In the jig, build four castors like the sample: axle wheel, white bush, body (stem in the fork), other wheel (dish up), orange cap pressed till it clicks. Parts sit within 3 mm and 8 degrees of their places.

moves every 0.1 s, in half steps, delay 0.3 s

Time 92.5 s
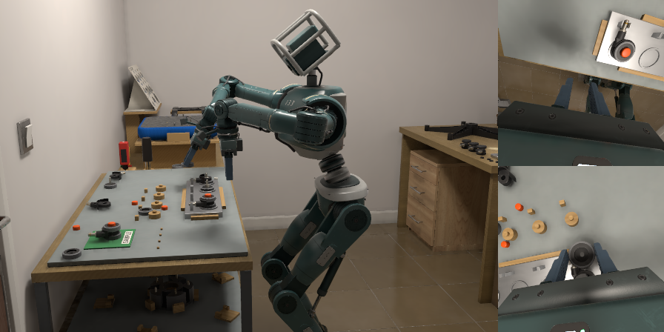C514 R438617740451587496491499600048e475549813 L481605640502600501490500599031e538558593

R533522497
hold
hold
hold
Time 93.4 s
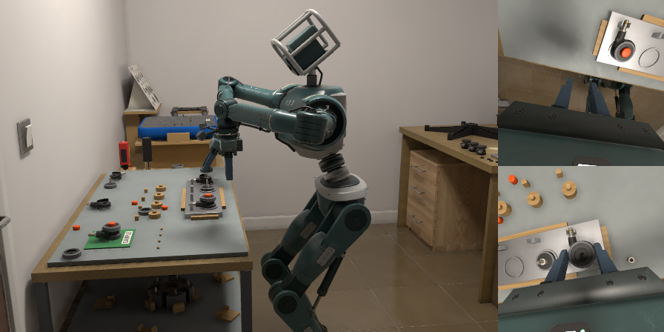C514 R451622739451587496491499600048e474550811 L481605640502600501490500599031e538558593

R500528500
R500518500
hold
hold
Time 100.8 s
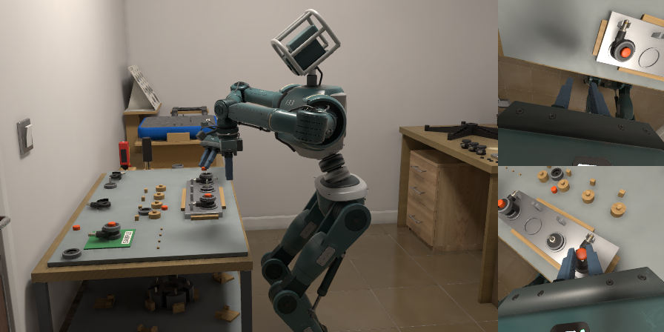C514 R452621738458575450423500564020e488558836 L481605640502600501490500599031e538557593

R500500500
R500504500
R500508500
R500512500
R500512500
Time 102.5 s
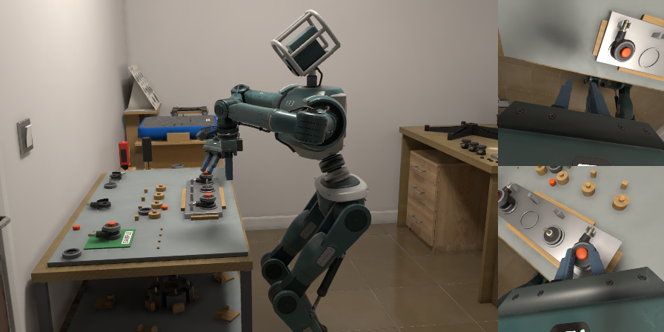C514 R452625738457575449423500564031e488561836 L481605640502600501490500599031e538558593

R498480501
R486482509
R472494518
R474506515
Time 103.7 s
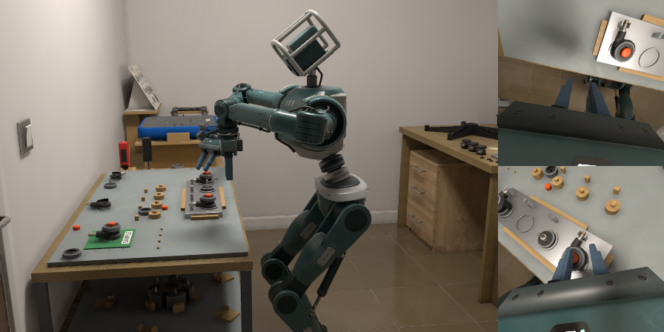C514 R448623740457574449423500564031e489560837 L481605640502600501490500599031e538558593

R497528497
hold
R506514511
R508504512
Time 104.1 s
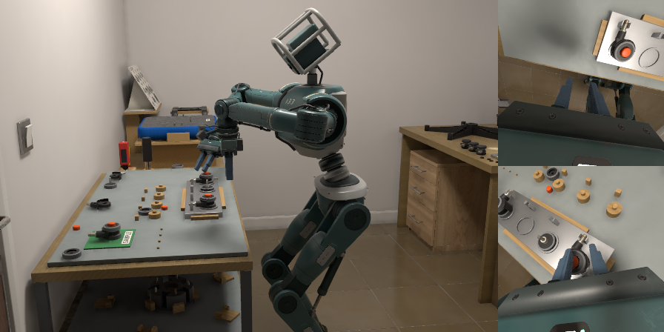C514 R447624738456573447423500564031e488560836 L481605640502600501490499599031e538557593

R505504509
hold
hold
R501498502502500499500
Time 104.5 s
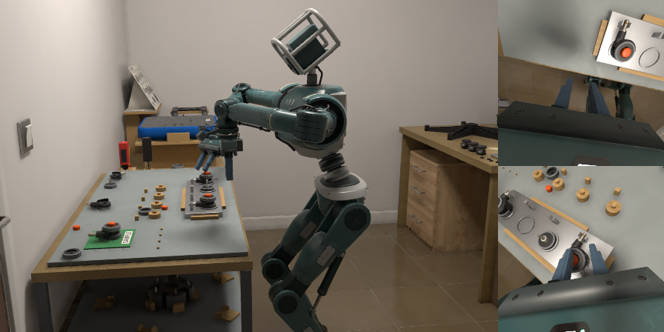C514 R447624740457574448423500564031e489559837 L481605640502600501490500599031e538557593

R502490499500500500500
R518492490500500500500
R532498483502500499500
R525508487
R509514495
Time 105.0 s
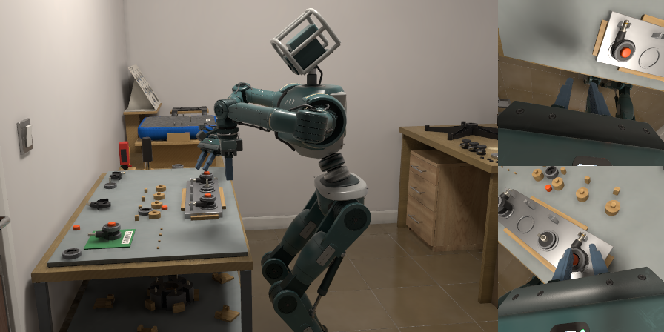C514 R448622740457574448423500564031e489559837 L481605640502600501490500599031e538557593

R500514500
R500510500
hold
R500502500
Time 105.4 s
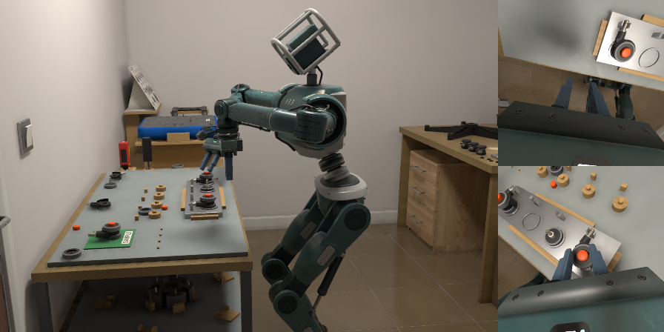C514 R452624738457575449423500564031e488561836 L481605640502600501490500599031e538557593

hold
hold
R500500500502500499469
hold
hold
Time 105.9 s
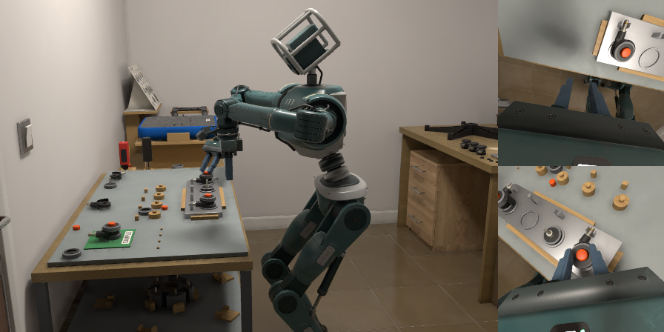C514 R452625738457575449423500564031e488561836 L481605640502600501490500599031e538557593

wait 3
R500498500
R500494500
hold
hold
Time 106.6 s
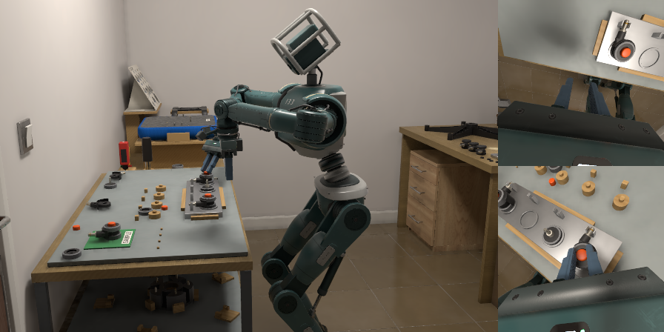C514 R452625738458575450423499564020e487561835 L481605640502600501490500599031e538557593

hold
R500492500e502490499
R500486500e502484499
R500486500
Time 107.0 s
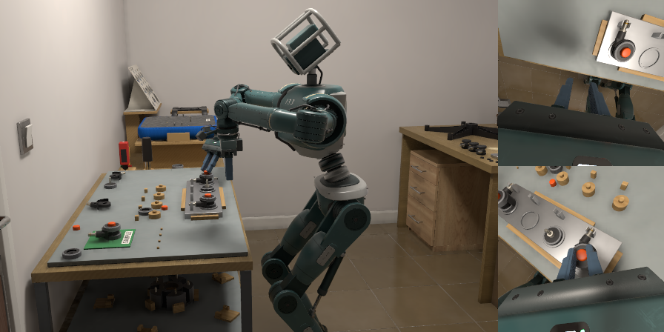C514 R452624738458575450423499564020e488561836 L481605640502600501490500599031e538557593

R500490500
R498496501498500501500
hold
hold
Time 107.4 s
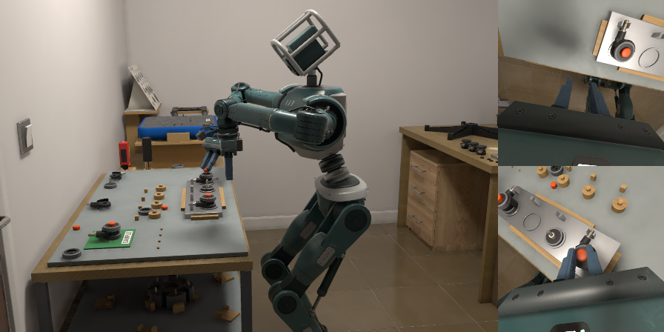C514 R452622738458575450423499564020e488558836 L481605640502600501490500599031e538557593

R502504499
R502508499
R500510500
R500512500
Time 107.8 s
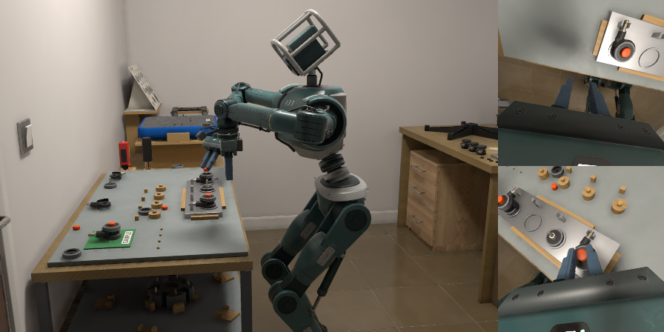C514 R452622738457575449423500564020e488559836 L481605640502600501490500599031e538557593

R500512500
R500510500
R500506500
hold
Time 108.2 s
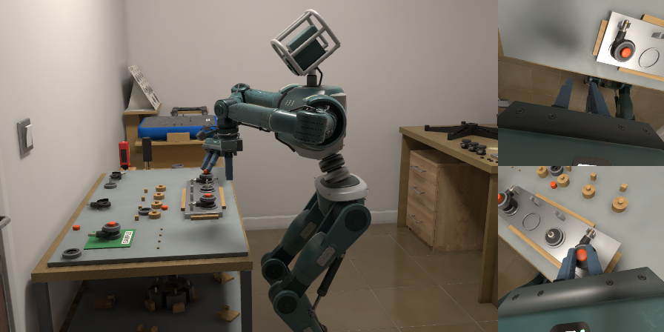C514 R452624738457575449423500564020e488560836 L481605640502600501490500599031e538557593

hold
R500500500500500500511
hold
hold
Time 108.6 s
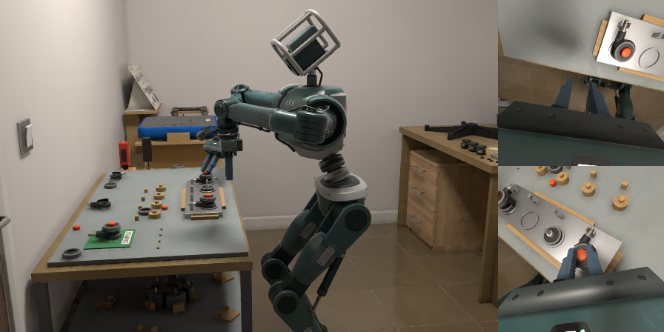C514 R452625738457575449423500564020e488561836 L481605640502600501490500599031e538557593

hold
R500494500
R500484500
R492482507
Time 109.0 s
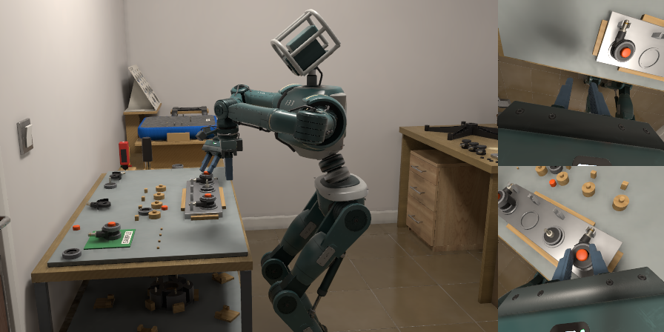C514 R452625738457575449423500564031e488561836 L481605640502600501490500599031e538557593

R477490518
R473502520
R487510511
R499512503
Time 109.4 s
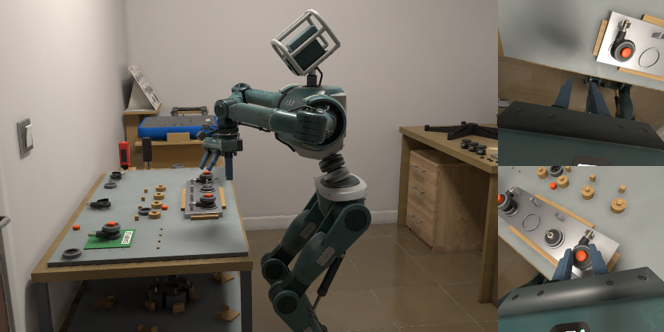C514 R450622739457575449423500564031e489559837 L481605640502600501490500599031e538557593

hold
R500504500
hold
hold
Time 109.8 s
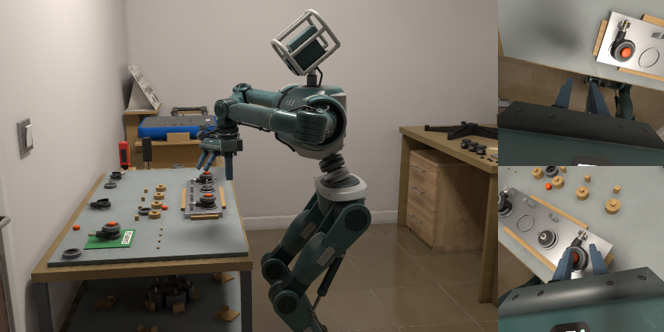C514 R448623741457575449423500564031e490560838 L481605640502600501490500599031e538557593

R499510498e494494494
R497518497e490498491
R496526495e490512491
R496532495 Le502502499
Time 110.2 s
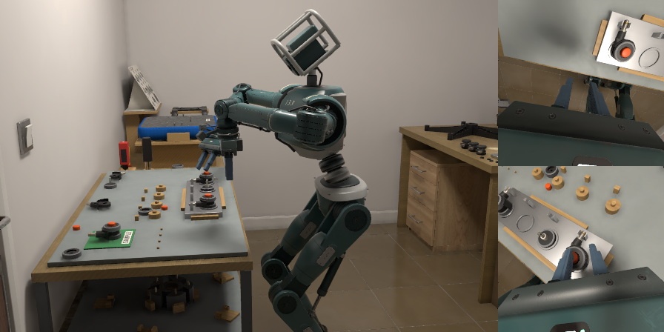C514 R448624741457574449423500564031e490559837 L481605640502600501490500599031e538557593

R497532499
R503530503505500496500
R506516511
R508504512
